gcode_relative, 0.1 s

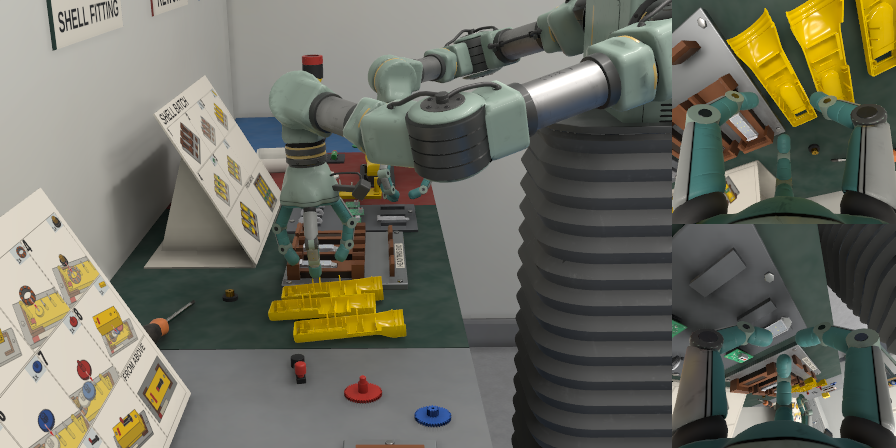R 414 -211 48, -6 38 -92, -51 78 36, 29, tips 0 -23 133, 20 11 132, -19 11 132. L 552 155 64, -6 1 -100, -3 100 1, 66, tips 0 41 146, 35 -20 146, -35 -20 146. Base. Camera 457 1388 519, 5 -95 -31, -100 -4 -3

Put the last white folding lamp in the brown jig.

T1 G91 G1 X5.1 Y0.0 Z-1.7 A0.0 B1.7 C0.9 S28.7
T2 G91 G1 X0.0 Y0.0 Z0.0 A0.0 B0.0 C0.0 S65.7
